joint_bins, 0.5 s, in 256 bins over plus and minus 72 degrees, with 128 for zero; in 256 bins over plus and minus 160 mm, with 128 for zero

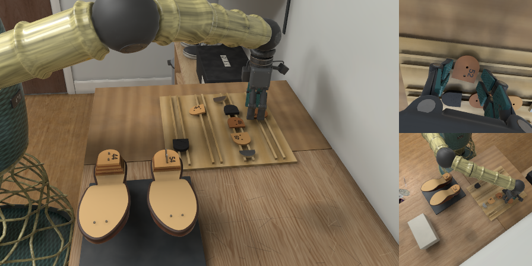R joints 114 3 54 71 -54 -69 54, 851 124 38, 0 0 -100, -1 -100 0, 62. Torso joints 442. Base. Camera 694 -889 655, -1 82 -58, 100 3 3

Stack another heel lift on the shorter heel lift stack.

128 128 128 128 128 128 127 92 128 128 128 128
